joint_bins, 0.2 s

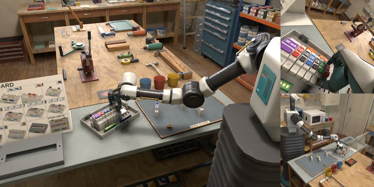R joints 39 10 55 -16 -65 41, 620 -397 70, 0 -1 -100, 73 -68 0, 28, tips 15 17 124, 14 74 125, 7 45 63, -10 43 56, -22 42 51. Torso joints 454. Base. Camera 451 646 812, 2 -85 -53, -100 -2 -1

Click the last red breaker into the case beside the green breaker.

129 128 126 128 129 128 89 128 125 128 128 132 128 128 128 128 128 128 128 128 128 128 128 128 128 128
